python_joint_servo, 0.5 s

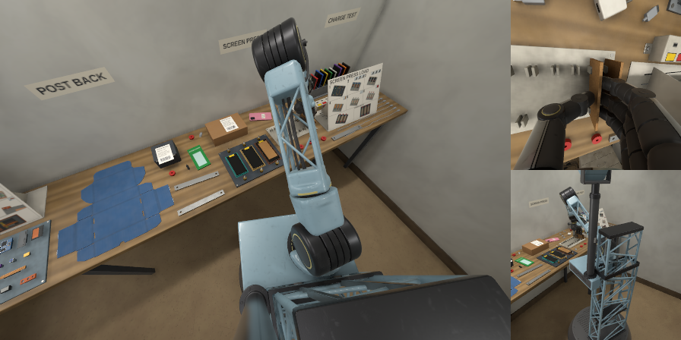R joints -13 52 -36 92 19 32 45, 808 -238 55, 13 -33 -93, 33 -87 36, 1, tips 0 -13 175, 30 11 178, 0 11 178, -30 11 178. Torso joints 489. Base. Camera 8 194 805, 52 -7 -85, -14 -99 0
arm.servo_j([-0.223, 0.901, -0.635, 1.613, 0.326, 0.561, 0.784])
arm.gripper.move(0.001)
arm.move_thumb(0.000, -0.013, 0.175)
arm.move_index(0.030, 0.011, 0.178)
arm.move_middle(0.000, 0.011, 0.178)
arm.move_ring(-0.030, 0.011, 0.178)
torso.move(0.489)
base.move(0.000, 0.000, 0.000)

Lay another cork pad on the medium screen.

arm.servo_j([-0.236, 0.867, -0.654, 1.612, 0.311, 0.596, 0.787])
arm.gripper.move(0.000)
arm.move_thumb(0.000, -0.002, 0.170)
arm.move_index(0.030, 0.003, 0.175)
arm.move_middle(0.000, 0.003, 0.175)
arm.move_ring(-0.030, 0.003, 0.175)
